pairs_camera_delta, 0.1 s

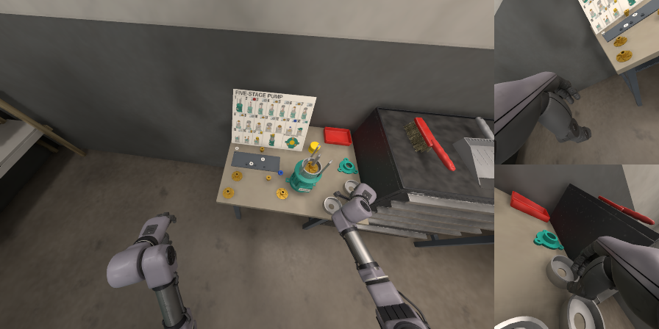R 520 138 797, 25 26 93, 71 -71 1, 21, tips 15 29 124, 22 65 125, 5 65 125, -11 40 66, -27 37 60. L -286 251 615, -5 51 86, 12 86 -50, 59, tips 15 -10 125, 24 -84 126, 5 -84 125, -14 -85 122, -36 -84 109. Base. Camera 1574, 0 -49 -87

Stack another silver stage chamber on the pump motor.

R: position x=-7 y=-3 z=+15 grip=+1 thumb thumb_x=+0 thumb_y=+0 thumb_z=+0 index index_x=+0 index_y=+0 index_z=+0 middle middle_x=+0 middle_y=+0 middle_z=+0 ring ring_x=+0 ring_y=+0 ring_z=+1 little little_x=+0 little_y=+0 little_z=+0 | L: position x=-1 y=+0 z=+0 grip=+1 thumb thumb_x=+0 thumb_y=+0 thumb_z=+0 index index_x=+0 index_y=+0 index_z=+0 middle middle_x=+0 middle_y=+0 middle_z=+0 ring ring_x=+0 ring_y=+0 ring_z=+0 little little_x=+0 little_y=+0 little_z=+0 | base forward=+0 left=+0 turn_left=+0.0
